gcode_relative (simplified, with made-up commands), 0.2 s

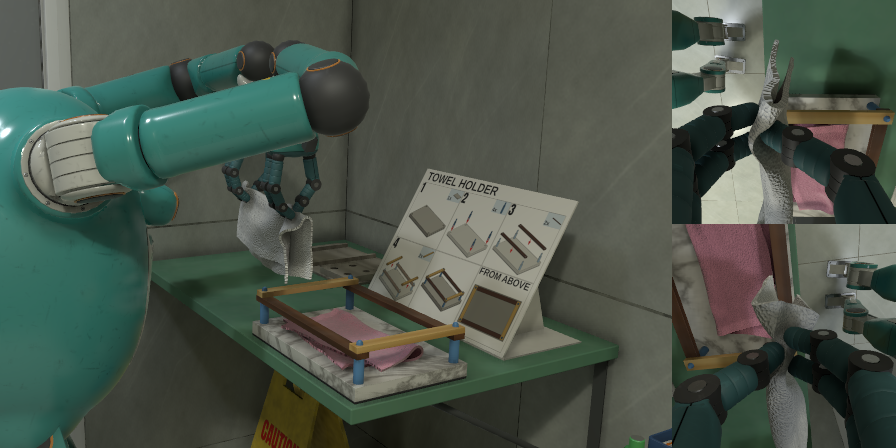R 365 -110 252, 1 0 -100, -100 -3 -1, 0, tips 0 -8 146, 12 8 147, -12 9 147. L 363 52 251, -1 0 -100, 100 5 -1, 0, tips 0 -7 141, 12 -23 146, -12 -23 145. Base. Camera -164 -1327 507, 44 87 -21, 90 -44 3

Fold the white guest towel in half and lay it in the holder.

T1 G91 G1 X-9.8 Y-44.0 Z-6.8 A0.2 B0.1 C-0.5 S0.0
T2 G91 G1 X-8.2 Y-43.8 Z-5.9 A0.1 B-0.1 C-0.4 S0.0
